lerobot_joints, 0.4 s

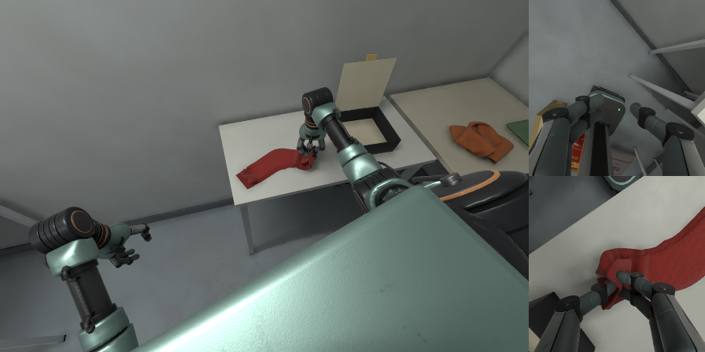R joints 21 27 76 21 -100 -57, 503 -443 64, -4 -6 -100, 64 76 -7, 0, tips 0 -8 143, 12 7 145, -12 6 145. L joints 3 -2 111 8 -110 117, 437 191 95, 7 -16 -98, 40 -90 18, 36, tips 0 27 146, 12 -25 147, -12 -26 147. Torso joints 812. Base. Head -29 57. Camera 114 -35 740, 47 -26 -84, -48 -88 0
{"right_j1.pos": 20.6, "right_j2.pos": 26.6, "right_j3.pos": 75.9, "right_j4.pos": 21.5, "right_j5.pos": -99.8, "right_j6.pos": -56.7, "right_grip.pos": 0, "right_thumb_x.pos": 0.0, "right_thumb_y.pos": -8.3, "right_thumb_z.pos": 143.3, "right_index_x.pos": 11.5, "right_index_y.pos": 6.9, "right_index_z.pos": 144.9, "right_middle_x.pos": -11.5, "right_middle_y.pos": 6.2, "right_middle_z.pos": 144.7, "left_j1.pos": 3.3, "left_j2.pos": -2.0, "left_j3.pos": 111.1, "left_j4.pos": 7.7, "left_j5.pos": -109.9, "left_j6.pos": 116.9, "left_grip.pos": 28, "left_thumb_x.pos": 0.0, "left_thumb_y.pos": 27.0, "left_thumb_z.pos": 145.8, "left_index_x.pos": 11.5, "left_index_y.pos": -25.5, "left_index_z.pos": 146.9, "left_middle_x.pos": -11.5, "left_middle_y.pos": -25.9, "left_middle_z.pos": 146.7, "t1.pos": 811.8, "forward.pos": 0.0, "left.pos": 0.0, "turn_left.pos": 0.0, "pan.pos": -28.6, "tilt.pos": 57.3}

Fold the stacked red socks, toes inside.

{"right_j1.pos": 30.9, "right_j2.pos": 12.6, "right_j3.pos": 70.0, "right_j4.pos": -2.8, "right_j5.pos": -106.3, "right_j6.pos": -70.2, "right_grip.pos": 0, "right_thumb_x.pos": 0.0, "right_thumb_y.pos": 2.5, "right_thumb_z.pos": 138.0, "right_index_x.pos": 11.5, "right_index_y.pos": -2.1, "right_index_z.pos": 141.9, "right_middle_x.pos": -11.5, "right_middle_y.pos": -1.8, "right_middle_z.pos": 141.7, "left_j1.pos": 3.2, "left_j2.pos": -2.0, "left_j3.pos": 111.3, "left_j4.pos": 7.8, "left_j5.pos": -109.9, "left_j6.pos": 116.9, "left_grip.pos": 28, "left_thumb_x.pos": 0.0, "left_thumb_y.pos": 27.0, "left_thumb_z.pos": 145.8, "left_index_x.pos": 11.5, "left_index_y.pos": -25.6, "left_index_z.pos": 146.9, "left_middle_x.pos": -11.5, "left_middle_y.pos": -25.6, "left_middle_z.pos": 146.6, "t1.pos": 811.8, "forward.pos": -0.1, "left.pos": 0.0, "turn_left.pos": 0.0, "pan.pos": -28.5, "tilt.pos": 57.3}
